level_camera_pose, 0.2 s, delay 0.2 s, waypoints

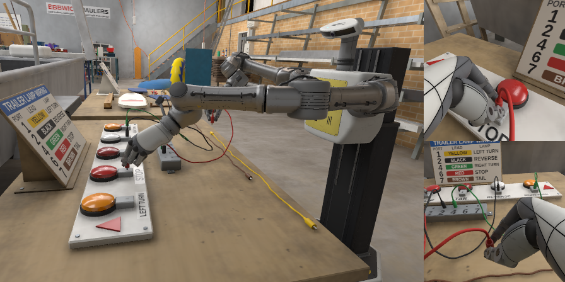R 15 253 1194, -2 80 -59, -100 0 3, 2, tips 16 37 135, 18 62 136, 7 49 68, -11 46 60. L -228 306 774, -54 81 24, 41 0 91, 2, tips 16 -37 135, 18 -61 136, 7 -49 68, -11 -47 60. Base. Camera 370, 1 29 96, 100 -5 0
R504563549498580441400500503002t500500500i500500500m500500500r500500500 L443577443446581524541500591002t500500500i500500500m500500500r500500500 B500500500

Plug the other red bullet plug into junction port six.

R504563548498581441400500503000t501510497i501490497 L443577443445580524541501591000t506477492i504523490m500501501r500501500 B500501500
